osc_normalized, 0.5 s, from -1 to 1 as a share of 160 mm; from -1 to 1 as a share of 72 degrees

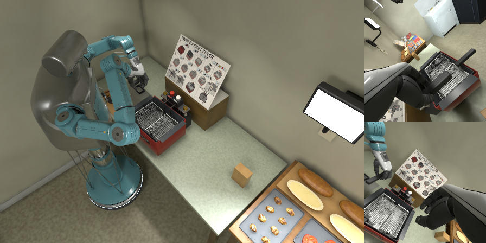R 362 -100 1332, 0 0 -100, 87 50 0, 18, tips 16 30 125, 22 63 125, 4 63 125. L 357 176 1135, -1 0 -100, -55 83 0, 16, tips 16 -31 124, 21 -61 125, 4 -61 125. Base. Camera 425 -981 2139, 10 61 -78, 98 -17 -1

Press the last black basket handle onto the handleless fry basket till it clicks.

[0.000, 0.000, 0.000, 0.000, 0.000, 0.000, 0.63, 0.000, 0.000, 0.000, 0.000, 0.000, 0.000, 0.000, 0.000, 0.000, -0.013, -0.688, -0.057, -0.003, 0.004, -0.013, 0.99, 0.000, 0.000, 0.000, 0.000, 0.000, 0.000, 0.000, 0.000, 0.000, 0.000, 0.000, 0.000]
